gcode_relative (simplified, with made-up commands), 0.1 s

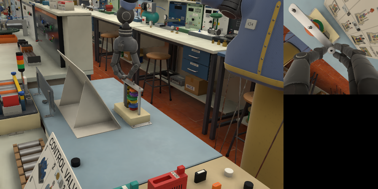R 665 -290 186, -1 0 -100, 69 -72 0, 17, tips 0 -22 176, 15 19 178, -15 18 179. Base. Camera 1208 801 567, -47 -80 -37, -87 49 3

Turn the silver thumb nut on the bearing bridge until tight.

G91 G1 X0.5 Y0.6 Z-0.2 A0.1 B0.0 C-9.9 S0.0
M100 (thumb) 0.0 5.0 -1.6
M100 (index) 0.0 -3.3 -1.1
M100 (middle) 0.0 -3.7 -0.8
